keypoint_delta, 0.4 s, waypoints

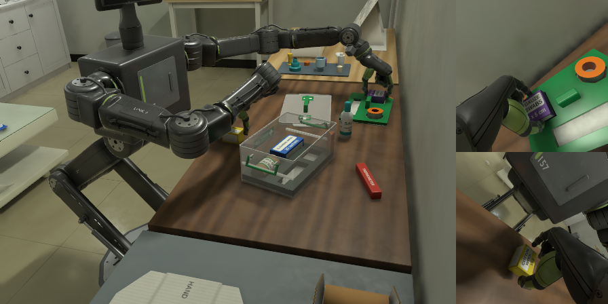R -22 574 1172, 1 97 23, -89 -10 44, 46, tips 15 5 124, 15 88 125, 6 43 74, -10 40 66, -21 39 59. L 479 580 1391, 1 100 -1, -92 1 40, 35, tips 15 -12 124, 15 -80 125, 6 -45 62, -10 -43 56, -22 -42 51. Base. Camera 1396, -3 49 87, 100 6 0

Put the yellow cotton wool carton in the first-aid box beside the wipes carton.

R500507499477498512524504489t501514500i501486500m500500497r500501498l500500497 L500506500514499493486500505t501490499i501509499m500500500r499500500l500501500 B500500500
